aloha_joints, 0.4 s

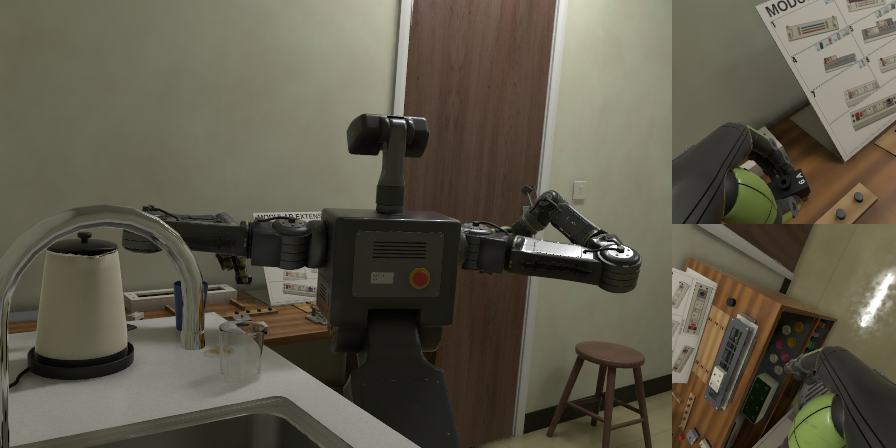R joints 96 126 -72 129 -46 79 -93, 237 -331 243, 14 95 -29, 50 -32 -80, 96, tips 15 -12 123, 21 106 124, 4 106 125, -13 107 122, -28 104 102. L joints 105 82 -109 126 59 -44 68, 460 276 108, 17 -32 -93, -99 -8 -15, 17, tips 15 -31 124, 21 -63 125, 4 -62 124, -10 -43 56, -22 -41 51. Torso joints 345. Base. Camera -1381 457 534, 96 -23 -14, -22 -97 6
[1.837, 1.438, -1.907, 2.206, 1.025, -0.768, 1.179, 0.17, 0.015, -0.031, 0.124, 0.021, -0.063, 0.125, 0.004, -0.062, 0.124, -0.010, -0.043, 0.056, -0.022, -0.041, 0.051, 1.679, 2.191, -1.252, 2.255, -0.795, 1.382, -1.630, 1.00, 0.015, -0.012, 0.123, 0.021, 0.106, 0.124, 0.004, 0.106, 0.125, -0.013, 0.107, 0.122, -0.028, 0.104, 0.102, 0.345, 0.000, 0.000, 0.000]

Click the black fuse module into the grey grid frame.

[1.801, 1.347, -1.912, 2.087, 1.758, -0.599, 0.191, 0.02, 0.019, -0.067, 0.106, 0.020, -0.043, 0.117, 0.005, -0.047, 0.117, -0.011, -0.042, 0.056, -0.021, -0.041, 0.052, 1.679, 2.191, -1.253, 2.255, -0.796, 1.381, -1.631, 1.00, 0.015, -0.012, 0.123, 0.021, 0.106, 0.124, 0.004, 0.106, 0.125, -0.013, 0.107, 0.122, -0.028, 0.104, 0.102, 0.345, 0.000, 0.000, 0.000]
